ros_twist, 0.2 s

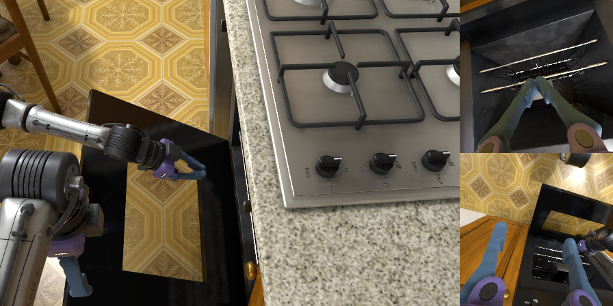R 445 10 814, 0 0 -100, 0 100 0, 100. L 632 313 542, 79 0 -61, 0 100 0, 0. Camera 612 -253 1438, 9 57 -82, 99 -9 5

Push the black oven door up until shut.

right_twist: {linear: {x: 0.000, y: 0.000, z: 0.000}, angular: {x: 0.00, y: 0.00, z: 0.00}}
right_gripper: {position: 0.100}
left_twist: {linear: {x: -0.204, y: 0.037, z: 0.136}, angular: {x: 0.00, y: 0.00, z: 0.00}}
left_gripper: {position: 0.000}
